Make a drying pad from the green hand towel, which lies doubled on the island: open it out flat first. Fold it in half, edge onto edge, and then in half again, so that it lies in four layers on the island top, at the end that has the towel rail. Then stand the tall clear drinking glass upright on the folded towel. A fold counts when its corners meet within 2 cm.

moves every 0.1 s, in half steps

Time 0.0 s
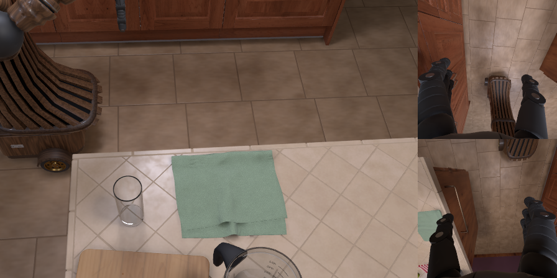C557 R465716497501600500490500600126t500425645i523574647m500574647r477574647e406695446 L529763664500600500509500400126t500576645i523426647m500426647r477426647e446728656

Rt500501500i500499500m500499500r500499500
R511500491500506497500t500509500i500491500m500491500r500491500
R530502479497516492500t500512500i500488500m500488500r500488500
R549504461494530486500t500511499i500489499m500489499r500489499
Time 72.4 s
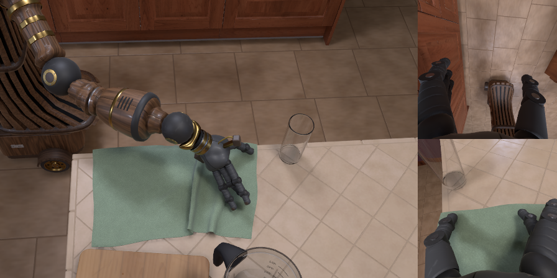C557 R548778414578561486486495401115t500433645i523601630m500565647r477603629e427748463 L529793664500600500509500400126t500576645i523426647m500426647r477426647e447759656

R500518500
R500514500
R506514503499496501500
R513514504497492500500
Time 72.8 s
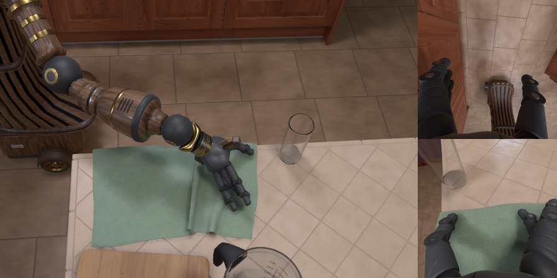C557 R548779415579560488488496401114t500433645i523601630m500565647r477603629e428748464 L528793664500600500509500400126t500576645i523426647m500426647r477426647e447759656

R520514508497488500500
R524514509497486500500
R526514510497486497500r500499501
R525514512497486497500 L501500499
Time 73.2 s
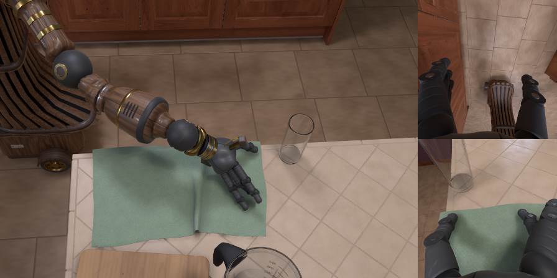C557 R553779417581558496498496400114t500433645i523601630m500565647r477604628e434745467 L528793665500600500510500400126t500576645i523426647m500426647r477426647e446759656

R523514510496488499500
R522514509497490500500r500498502 L503500497
R513514504 L501502499
Rr500498502
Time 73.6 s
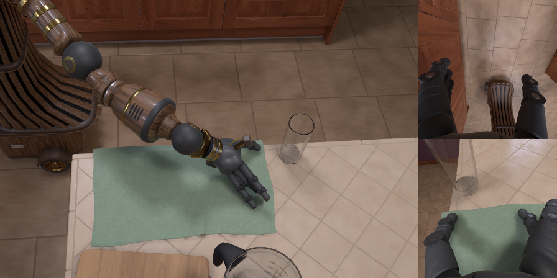C557 R556779418582557501504495400115t500432645i523601630m500565647r477604628e441740469 L528793664500600500509500400126t500576645i523426647m500426647r477426647e446759656

hold
Rt500501500 L501500499
Rr500497502
R503508503 L501496501
R503498503t500501500r500497502e500490503 L501486501e499484501
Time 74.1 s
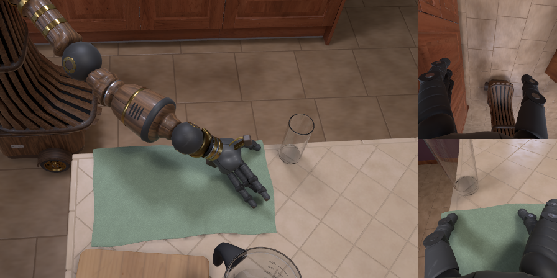C557 R556779418582558501504495400115t500433645i523601630m500565647r477602629e440741469 L528793664500600500509500400126t500576645i523426647m500426647r477426647e446759656

R503484500r500498502e502474504 L501474499e500472500
R501468501e501464501 L501464499e500464500
R499454501r500501499e499462499 L497456500e500460500
R497444500r500502499e497458497 L499446501e501454501
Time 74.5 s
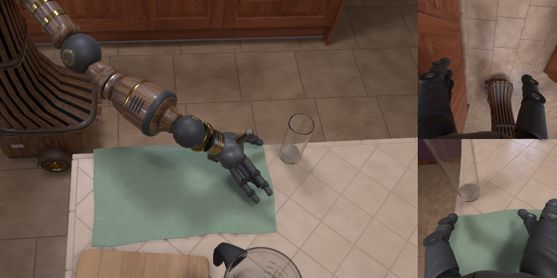C557 R556771418582558500504494400114t500433645i523601630m500565647r477601630e441734470 L528784664500600500509500400126t500576645i523426647m500426647r477426647e447751656

R499448499e497458497 L499450501e501456501
R500458500e499460499 L500456500e500458500
R501460501e500460500 L500460500e500460500
R500462500e500460500 L500462500e500460500
